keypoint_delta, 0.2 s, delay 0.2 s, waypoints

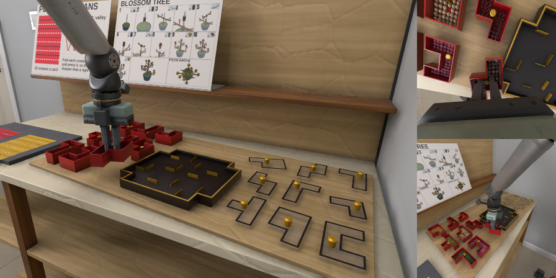R -246 265 663, 0 100 0, 99 0 -12, 12. Base. Camera 346, 0 33 94, 100 -1 0

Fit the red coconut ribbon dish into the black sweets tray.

R553499468517500484486499515
